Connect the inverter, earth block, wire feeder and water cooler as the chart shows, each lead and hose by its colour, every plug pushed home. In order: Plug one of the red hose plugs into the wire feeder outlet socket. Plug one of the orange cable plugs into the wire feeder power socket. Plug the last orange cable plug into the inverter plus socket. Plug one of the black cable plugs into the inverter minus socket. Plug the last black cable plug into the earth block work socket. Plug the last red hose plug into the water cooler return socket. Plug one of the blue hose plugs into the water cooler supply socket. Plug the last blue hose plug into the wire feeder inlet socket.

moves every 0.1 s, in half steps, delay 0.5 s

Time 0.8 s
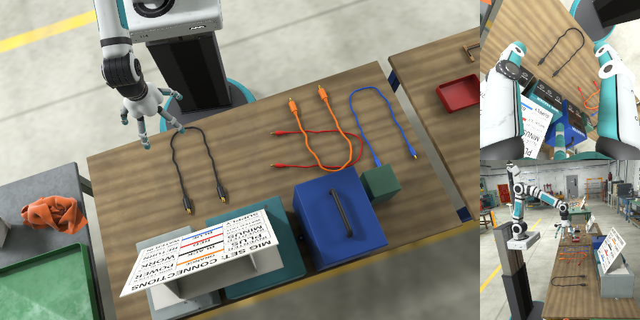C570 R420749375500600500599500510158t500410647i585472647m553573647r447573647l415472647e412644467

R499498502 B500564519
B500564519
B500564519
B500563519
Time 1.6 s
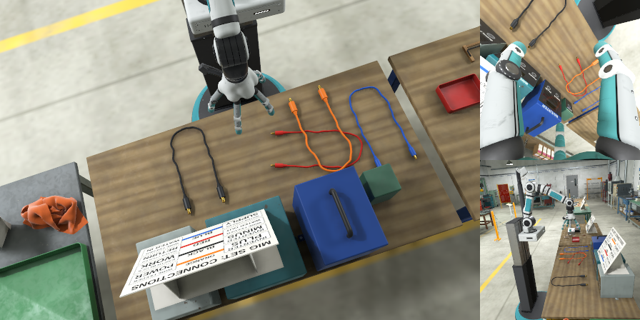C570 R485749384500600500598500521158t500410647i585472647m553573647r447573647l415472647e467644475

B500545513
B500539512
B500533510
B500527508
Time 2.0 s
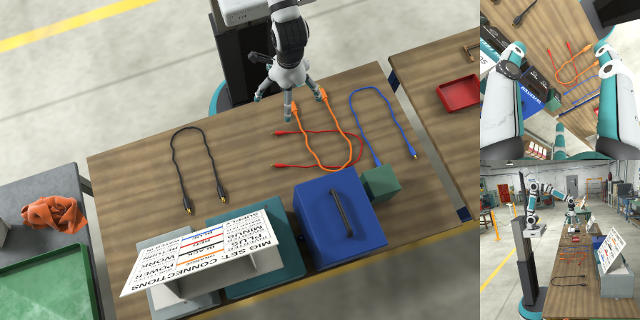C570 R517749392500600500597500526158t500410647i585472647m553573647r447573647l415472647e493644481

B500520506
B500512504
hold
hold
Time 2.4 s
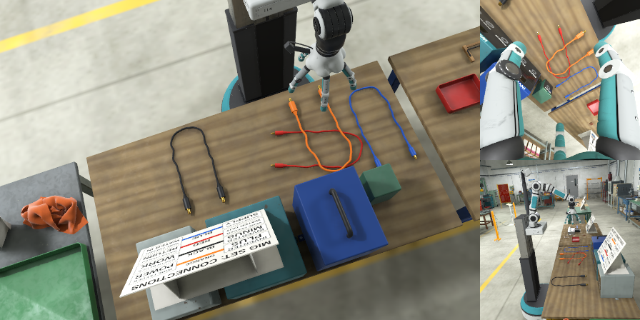C570 R538749398500600500596500529158t500410647i585472647m553573647r447573647l415472647e512644486

hold
hold
hold
hold
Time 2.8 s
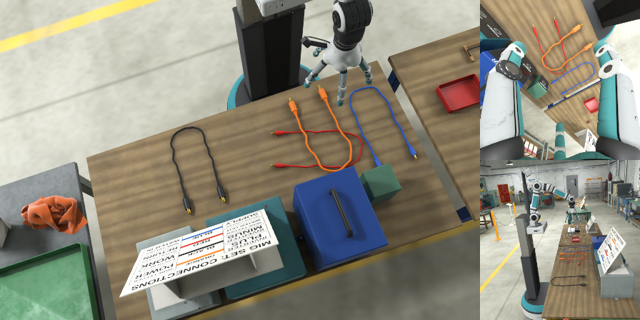C570 R546749400500600500595500531158t500410647i585472647m553573647r447573647l415472647e518644488

hold
hold
R487526493500504500500t500502500i498501500m499499500r501499500l502501500
R478556482500506503500t500505500i495502500m497496500r503496500l505502500
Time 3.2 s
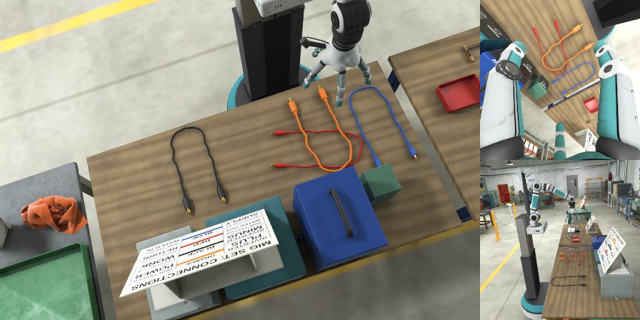C570 R545749400500600500595500531158t500410647i585472647m553573647r447573647l415472647e517644488

R469578474499508504500t500508500i492503500m495493500r505493500l508503500
R468588470499510504500t500510500i491503500m494492500r506492500l509503500
R465594470499510504500t500510500i490503500m494492500r506492500l510503500
R465594470499510504500t500508500i490503500m494491500r506491500l510503500
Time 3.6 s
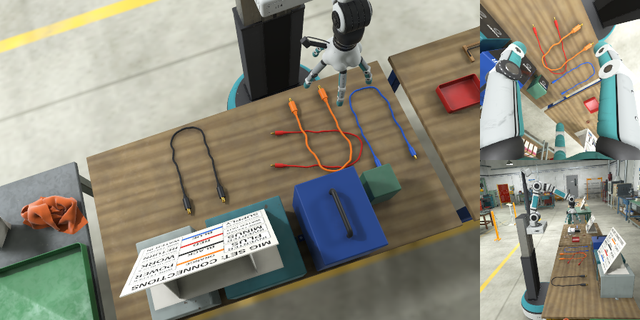C570 R544751399500600500596500530158t500411647i585472647m553572647r447572647l415472647e518644487

R465594470497510503500t500506500i490503500m494491500r506491500l510503500
R463596469497512503500t500505500i490503500m494491500r506491500l510503500
R463596469497512506500t500506500i490503500m493491500r507491500l510503500
R466596469497510506500t500507500i490503500m493491500r507491500l510503500
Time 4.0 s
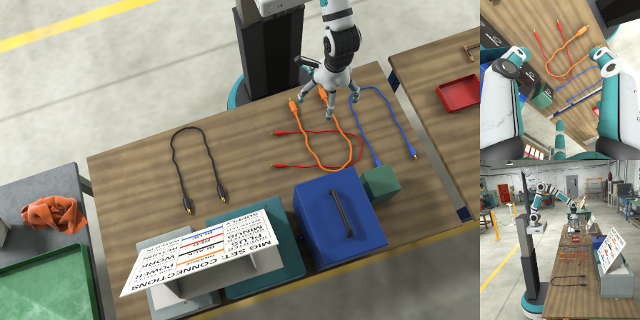C570 R538770393496600501597503523141t500422647i574476647m546563647r454563647l426476647e520649473

R466594469497510506500t500508500i489503500m493491500r507491500l511503500
R465594470499510504500t500508500i489504500m493491500r507491500l511504500
R465596470497510503500t500508500i489504500m493491500r507491500l511504500
R465596467496510504500t500508500i489504500m493491500r507491500l511504500
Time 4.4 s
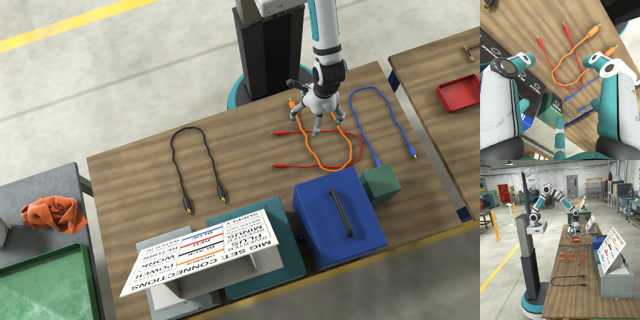C570 R531791385493600501599507515119t500430647i563480647m539553647r461553647l437480647e521658457

R465594467497512506500t500508500i489504500m493490500r507490500l511504500
R466594469499512504500t500509500i489504500m493490500r507490500l511504500
R466588469497510503500t500510500i488504500m493490500r507490500l512504500
R466578469496508504500t500511500i489503500m494491500r506491500l511503500
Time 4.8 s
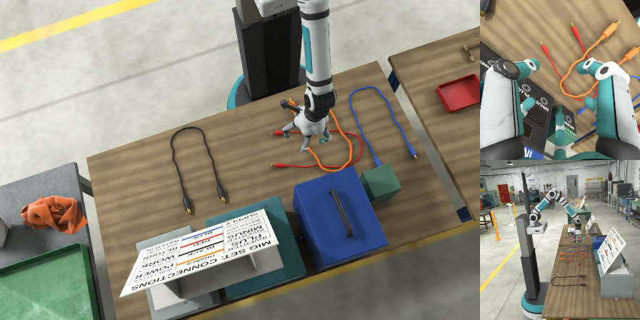C570 R524813378490600501599510507094t500439647i550484647m531542647r469542647l450484647e521671442

R466564472497506503500t500512500i494502500m496495500r504495500l506502500
R472550477499504501500t500512499i495501499m497496499r503496499l505501499
R483526487t500511499
Rt500504499i493502498m496494498r504494498l507502498
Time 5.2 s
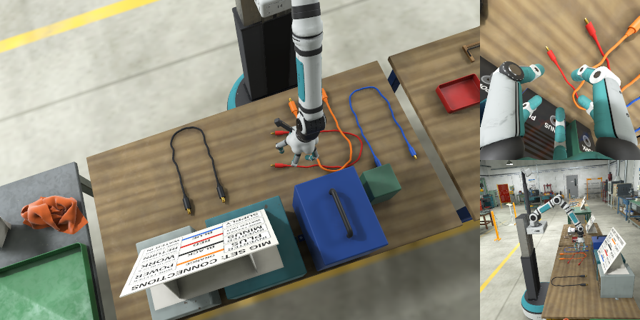C570 R516834371487599501599513499069t500450647i537488647m523531647r477531647l463488647e519688429

Rt500510496i482506492m489485492r511485492l518506492
Rt500501500i501500500m500501500r500501500l499500500
Rt500502500i499501500m499499500r501499500l501501500
Rt500499502i510497504m506508504r494508504l490497504
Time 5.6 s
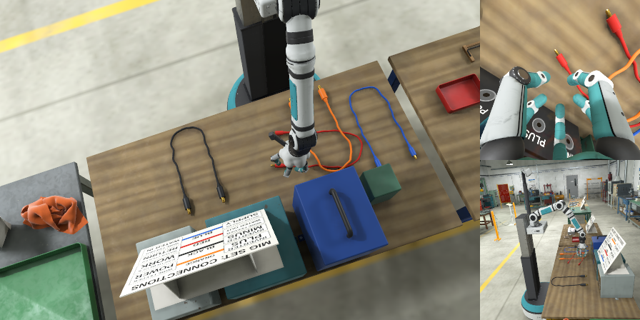C570 R511845366486599501599514495050t500464646i530490647m518525647r482525647l470490647e516699424

Rt500500501m504505502r496505502
R499496501
hold
hold
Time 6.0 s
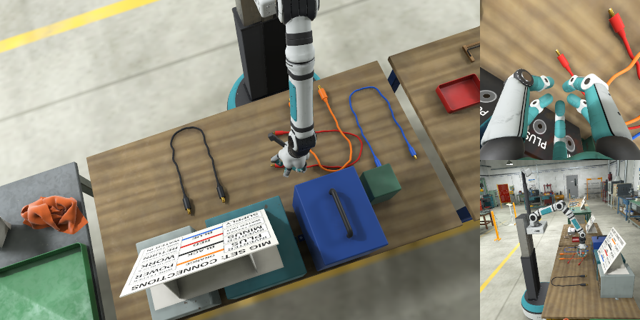C570 R511845365486599501599514495038t500469645i524492644m514520644r486520644l476492644e516699424

hold
E493499
E472496
E440491
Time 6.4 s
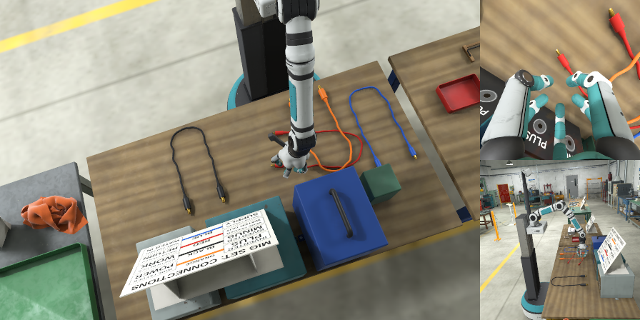C570 R511844365486599501599514495046t500469646i529491646m518525646r482525646l471491646e516699424

E407487
E379483
E362480
E357479
E365481
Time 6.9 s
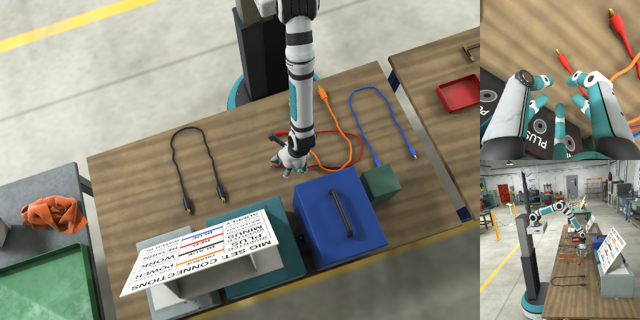C570 R511844365486599501599514495046t500469646i529491646m518525646r482525646l471491646e516699424

E386484
E417488
hold
hold
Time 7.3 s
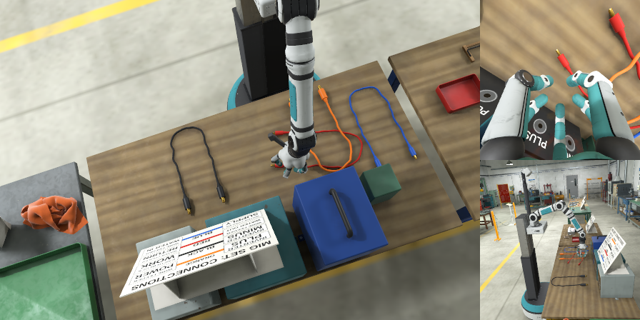C570 R511844365486599501599514495046t500469646i529491646m518525646r482525646l471491646e516699424

hold
hold
hold
hold
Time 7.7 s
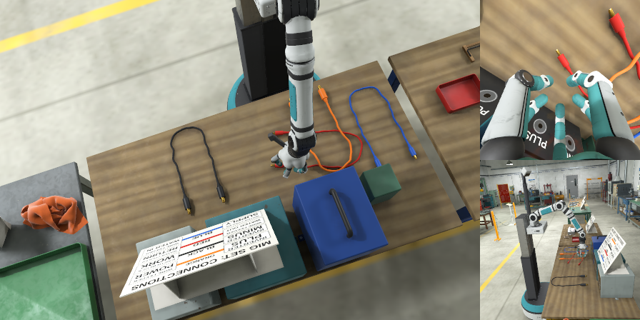C570 R511844365486599501599514495046t500469646i529491646m518525646r482525646l471491646e516699424

hold
R490520512
R477542523500502500500
R468556531500504500500
R468560531498504501500
R475558526498504501500
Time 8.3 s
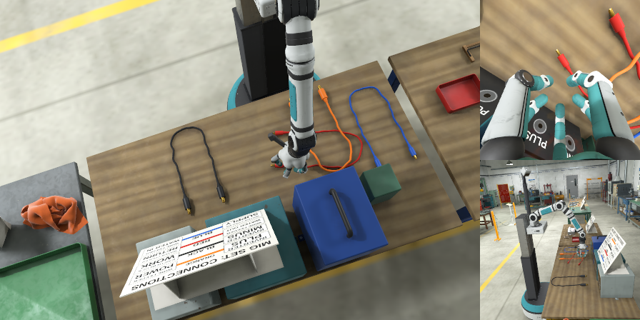C570 R511844365486599501599514495046t500469646i529491646m518525646r482525646l471491646e516699424

R483552517
R491542510500502500500
R496532506
R499520503
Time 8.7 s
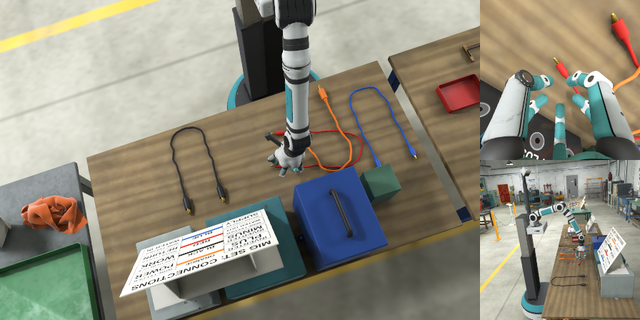C570 R506854370485599501599515494046t500469646i529491646m518525646r482525646l471491646e513706422

R498510501
R499504503
hold
hold
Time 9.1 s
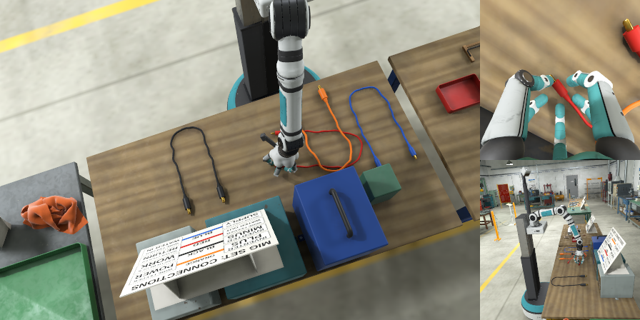C570 R503865373485599501599515492046t500469646i529491646m518525646r482525646l471491646e512713420

Rt500499500i498501500m499499500r501498500l502501500
Ri496501500m498497500r502497500l504501500
hold
Ri496501500m498497500r502497500l504501500
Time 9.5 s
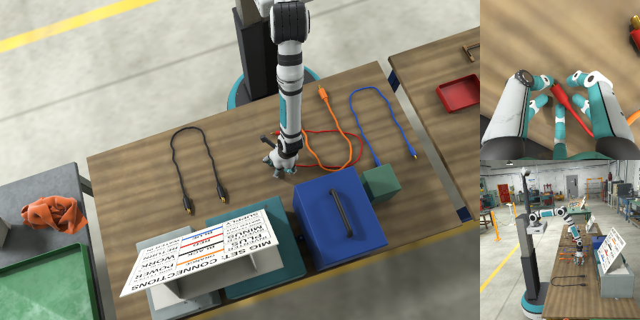C570 R503867373485599501599515492046t500469646i529491646m518525646r482525646l471491646e512714420

Ri496501500m498497500r502497500l504501500
Ri496501500m498497500r502497500l504501500
Ri496501500m498497500r502497500l504501500
Rt500501500i498501499m499499500r501499500l502501499
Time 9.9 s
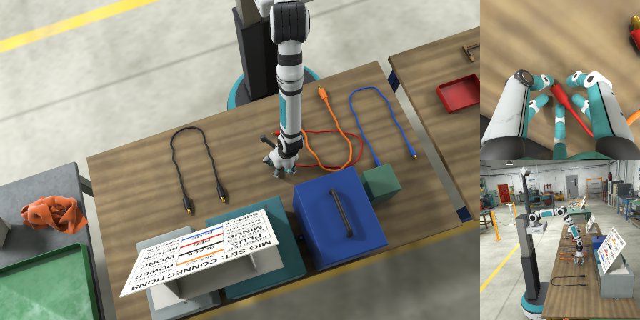C570 R503867373485599501599515492043t500469646i527491646m517523646r483523646l473491646e512715420

Rt500503499i496501498m498497498r502497498l504501498
hold
hold
Rm499499500
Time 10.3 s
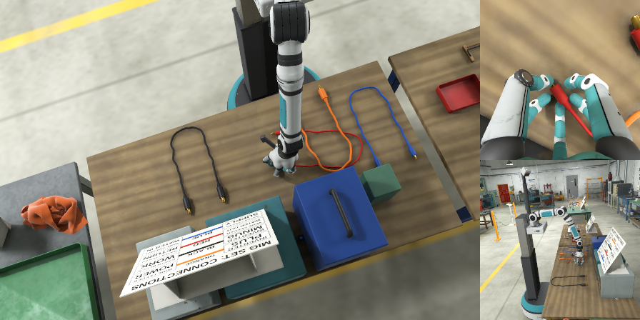C570 R503867373485599501599515492038t500469646i523492647m515520646r485520646l477492647e512715420

R501498502500500506500
R505498502503500520500
R507496502503500533500
R508494499503500539500
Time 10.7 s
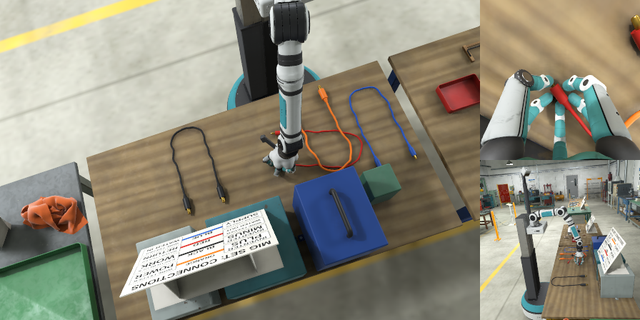C570 R503867373485599501599515492036t500469646i519493645m513518645r486519645l481493645e512715420

R506494500503500539500
R506494500502500540500t500502500m499499499
R507496502502500540500r501499500
R509496501503500539500
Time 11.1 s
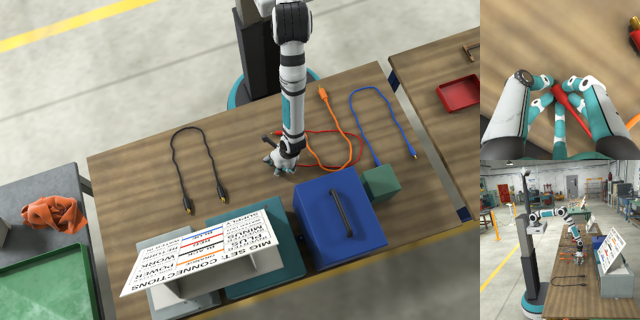C570 R503867373476597502597525492036t500469646i519494645m513518645r486519645l481494645e517717419

R509496501503500539500i499501500r501499500l501501500
R509498501503500539500t500501500m499499500
R507500502503500533500r501499500
Ri499500500l501500500
